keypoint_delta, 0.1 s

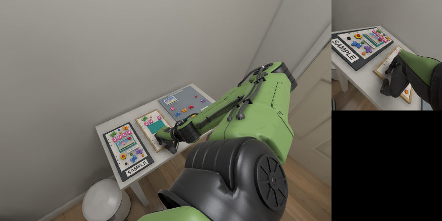R -10 616 325, -3 100 -7, -73 2 68, 11, tips 17 28 106, 17 66 108, 7 44 74, -10 40 66. Base. Head -51 48. Camera 625, 0 75 67, 100 0 0

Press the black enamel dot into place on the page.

R500500500503500497497500503t499500501i500500500m500500500r500500500 B500500500 E501500
